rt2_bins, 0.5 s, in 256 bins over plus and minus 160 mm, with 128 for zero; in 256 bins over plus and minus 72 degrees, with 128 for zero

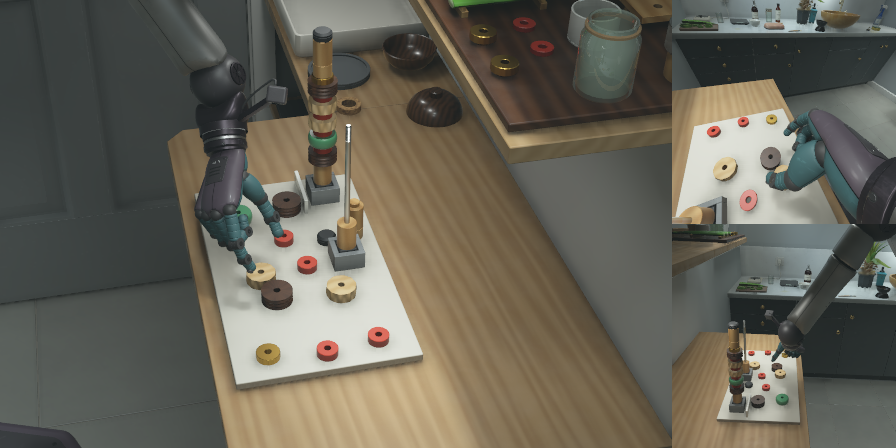R 543 60 96, 50 -14 -85, -26 -96 0, 44, tips 15 6 125, 15 87 126, 6 44 75, -10 40 66, -21 39 59. Base. Camera 815 -1091 1061, -12 78 -62, 99 15 1

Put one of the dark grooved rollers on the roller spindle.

0 133 125 106 129 130 121 138 128 128 128 128 128 128 128 128 128 128 128 128 128 128 128 128 128 128
